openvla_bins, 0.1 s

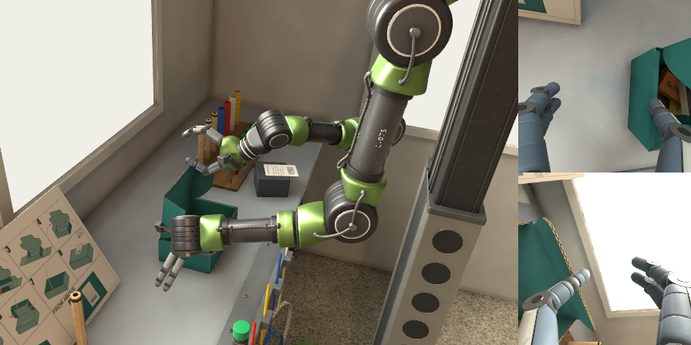R -180 -58 1272, -97 -8 23, 0 -94 -35, 56, tips 0 -29 144, 12 44 147, -12 44 147. L -213 232 1240, -38 64 67, 32 -59 74, 119, tips 0 69 146, 12 -67 147, -12 -68 147. Base. Camera 920, 9 -86 -51

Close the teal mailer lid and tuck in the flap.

128 134 131 128 128 128 168 128 125 127 128 128 128 128 128 128 128 128 128 128 128 128 211 128 128 128 128 128 128 128 128 128 128 128 128
